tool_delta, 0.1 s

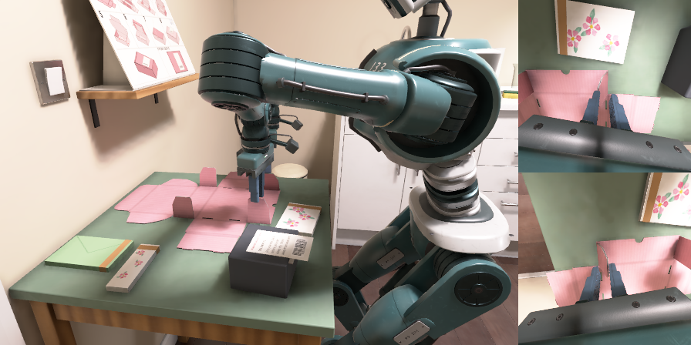R 17 357 925, -3 100 -7, -2 -7 -100, 17. L -13 356 740, 0 100 6, -41 5 -91, 18. Base. Camera 1217, -1 37 93, 100 2 0

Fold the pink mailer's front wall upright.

R496506487500502472509 L501504487499503537510 B500500500
